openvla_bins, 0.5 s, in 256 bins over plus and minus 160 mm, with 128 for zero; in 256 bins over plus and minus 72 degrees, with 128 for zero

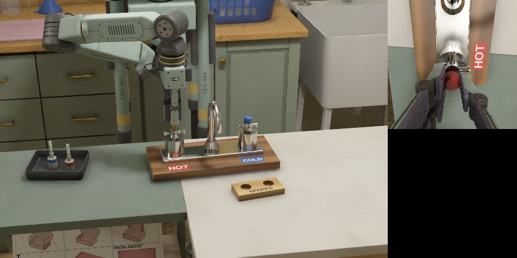R -52 -33 1653, 1 90 44, 19 43 -88, 17. Camera 838, -2 -90 -44

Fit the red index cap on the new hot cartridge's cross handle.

128 137 132 128 128 128 18
